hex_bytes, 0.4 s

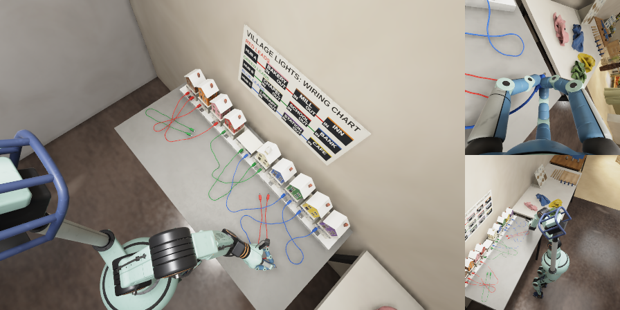R 219 1075 -84, 77 54 -35, -25 -26 -93, 4, tips 0 -12 145, 4 2 141, -10 9 145. Base. Camera 1247, 5 93 35, 100 -5 0

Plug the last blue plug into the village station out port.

A0B67FA0DB079576F7F6580080D7F37F37FA7F380D7F37ED800800800
